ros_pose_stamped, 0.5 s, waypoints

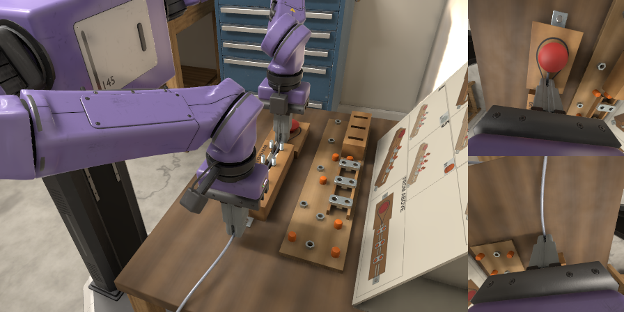R 444 -174 36, 0 1 -100, -100 -4 0, 4. L 433 95 40, 0 -1 -100, 100 4 0, 4. Base. Camera 623 -520 472, -36 71 -60, 91 42 -5
right_pose: {position: {x: 0.4438, y: -0.1741, z: 0.0358}, orientation: {x: -0.721, y: 0.693, z: 0.004, w: 0.002}}
right_gripper: {position: 0.0036}
left_pose: {position: {x: 0.4325, y: 0.0947, z: 0.0401}, orientation: {x: 0.693, y: 0.721, z: -0.003, w: 0.003}}
left_gripper: {position: 0.0038}
base: {forward: 0.0000, left: 0.0000, turn_left: 0.000}

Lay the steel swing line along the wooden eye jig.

right_pose: {position: {x: 0.4383, y: -0.1750, z: 0.0313}, orientation: {x: -0.721, y: 0.693, z: 0.001, w: 0.001}}
right_gripper: {position: 0.0000}
left_pose: {position: {x: 0.4298, y: 0.0970, z: 0.0345}, orientation: {x: 0.694, y: 0.720, z: 0.000, w: 0.001}}
left_gripper: {position: 0.0000}
